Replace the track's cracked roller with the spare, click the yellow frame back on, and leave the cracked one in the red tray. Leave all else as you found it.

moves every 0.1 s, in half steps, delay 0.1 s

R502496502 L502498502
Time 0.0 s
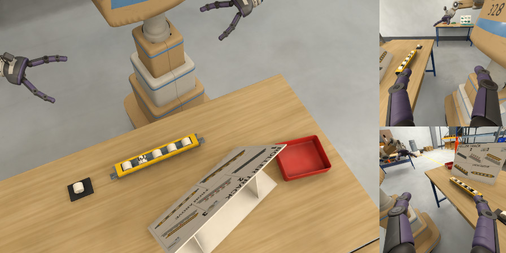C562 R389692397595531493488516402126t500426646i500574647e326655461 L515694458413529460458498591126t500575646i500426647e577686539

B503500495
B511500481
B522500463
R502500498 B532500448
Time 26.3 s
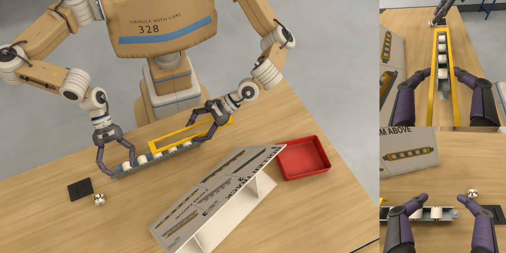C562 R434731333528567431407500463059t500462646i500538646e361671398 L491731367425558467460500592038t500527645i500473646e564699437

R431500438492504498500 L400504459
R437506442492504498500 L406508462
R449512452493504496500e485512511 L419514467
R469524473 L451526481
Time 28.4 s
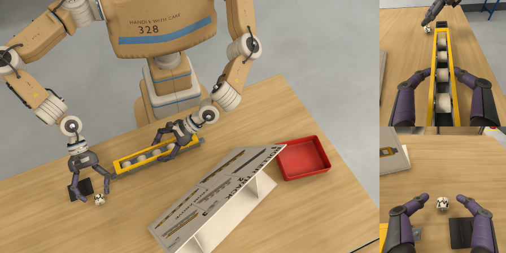C562 R417743317527562426406500466052t500465646i500534646e356680401 L466742355425558467460500591038t500527645i500473646e540698430

R502530502t500505500i500495500 L501518506
R501526504500498502500i500495500 L501516506
R499514504t500504500i500495500 L501508504
R501504504500500500500t500504500i500495500
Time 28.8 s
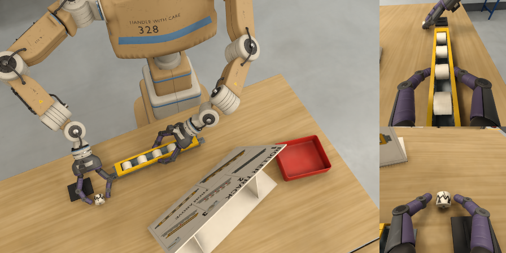C562 R417750317527562426406499466042t500470646i500529646e357682401 L466747356425557467460500591038t500527645i500473646e539699430

Rt500504500i500495500
R502496502t500504500i500495500
Rt500504500i500495500
Rt500504500i500495500
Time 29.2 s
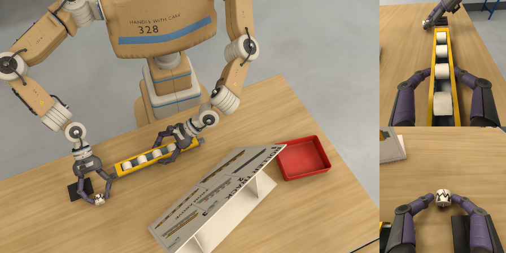C562 R417751318527562426406500466031t500475646i500524646e357683401 L466747355425557467460500591038t500527645i500473646e538699430

Rt500504500i500495500
Rt500502500i500496499
Rt500507498i500489496
Rt500511496i500482493
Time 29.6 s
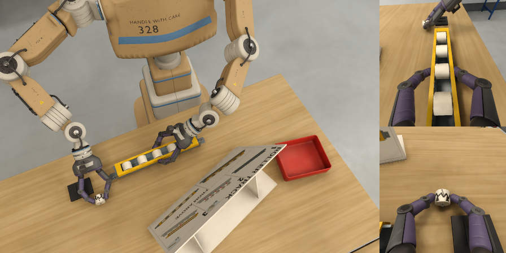C562 R417751318527562426406500466027t500477646i500521647e357683401 L466747355425557467460500591038t500527645i500473646e538699430

R502494502t500513495i500481493 L503500507
R502482502t500514495i500481493 L503506507
R502464502 L503514507
R502448502 L503520507
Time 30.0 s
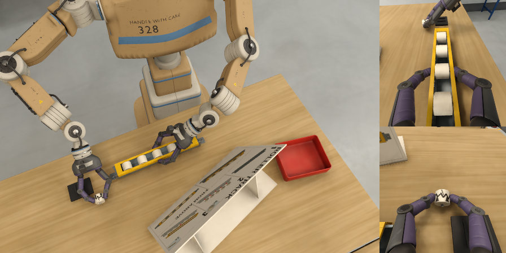C562 R417747318527562426406500466025t500478646i500520646e356681401 L466747355425557467460500592038t500527645i500473646e538699430

R502438502 L503526507
R506430511 L503530507
R510432522 L503530507503498496500
R514446540500496500500 L503530507
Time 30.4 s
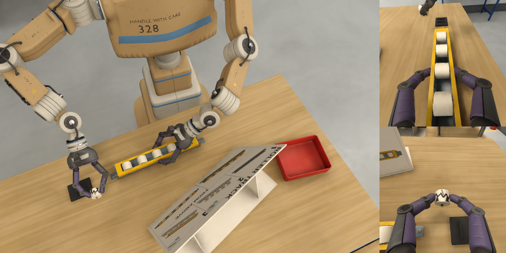C562 R418734320527562426406500466025t500478646i500520646e354676402 L466747355424556466460501591038t500527645i500473646e538699430

R521464556500492500500 L503528507
R525480567500490500500 L503518507
R526492571502490500500 L503508507
R524496570502490500500 L503500507
